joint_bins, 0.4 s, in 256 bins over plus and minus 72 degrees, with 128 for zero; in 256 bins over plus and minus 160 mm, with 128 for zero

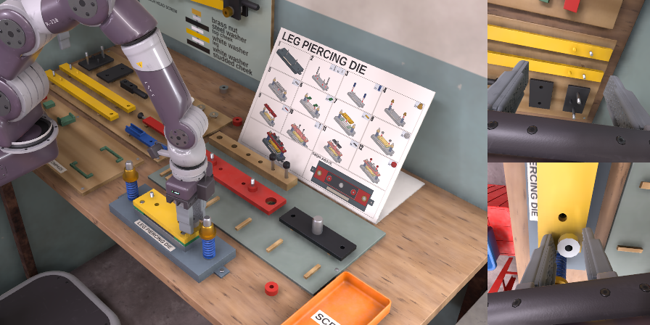R joints 64 25 26 105 0 24 10, 218 -506 66, 0 0 -100, 96 29 0, 34. L joints 5 0 34 109 0 36 -5, 371 216 157, 1 0 -100, 0 100 0, 94. Torso joints 692. Base. Camera -374 -1244 934, 56 56 -61, 71 -71 0

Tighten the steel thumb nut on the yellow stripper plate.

128 128 128 128 128 128 45 93 128 128 128 128 128 128 128 255 128 128 128 128
